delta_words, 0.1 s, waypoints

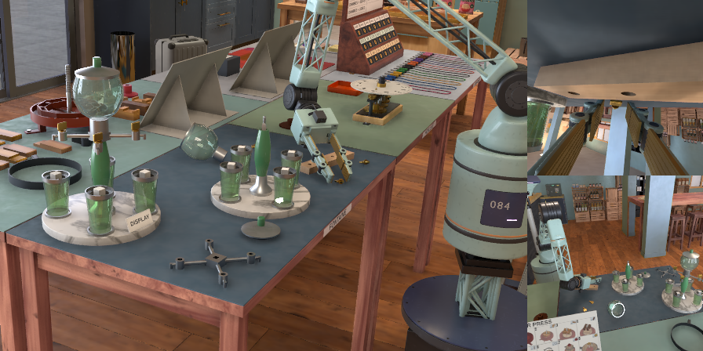R 246 713 1911, 30 41 -86, 94 0 33, 45. Camera 738, 2 36 93, 100 -5 0

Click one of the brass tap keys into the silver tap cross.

R right 0 tipaway 0 close 25
